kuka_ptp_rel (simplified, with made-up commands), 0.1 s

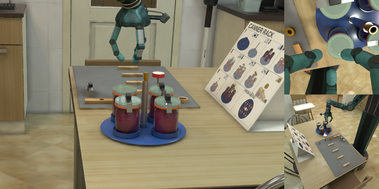R joints 57 26 74 40 -100 94, 379 -329 197, 0 0 -100, -80 -60 0, 36, tips 0 -26 152, 23 13 153, -23 13 152. Torso joints 825. Base. Camera -92 -1592 509, 36 88 -30, 93 -36 5

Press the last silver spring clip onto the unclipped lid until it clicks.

PTP_REL {A1 -1.62, A2 -5.62, A3 6.72, A4 -0.95, A5 3.43, A6 5.84}
GRIP(35.8)
